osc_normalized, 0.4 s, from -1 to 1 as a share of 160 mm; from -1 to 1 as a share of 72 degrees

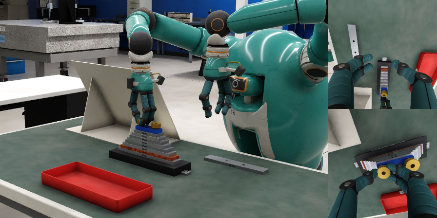R 538 -61 135, -1 0 -100, 5 100 0, 15, tips 0 -16 144, 12 16 146, -12 17 146. L 475 192 200, 1 -1 -100, 98 18 1, 42, tips 0 30 146, 12 -29 147, -12 -29 147. Base. Camera 1454 1155 499, -62 -75 -21, -77 64 1

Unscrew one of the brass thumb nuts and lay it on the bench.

[0.004, 0.002, -0.004, 0.001, 0.001, 0.387, 0.99, 0.000, -0.015, 0.020, 0.000, 0.008, 0.005, 0.000, 0.007, 0.010, 0.000, 0.000, 0.000, 0.000, 0.000, 0.000, 0.34, 0.000, 0.000, 0.000, 0.000, 0.000, 0.000, 0.000, 0.000, 0.000, 0.000, 0.000, 0.000]
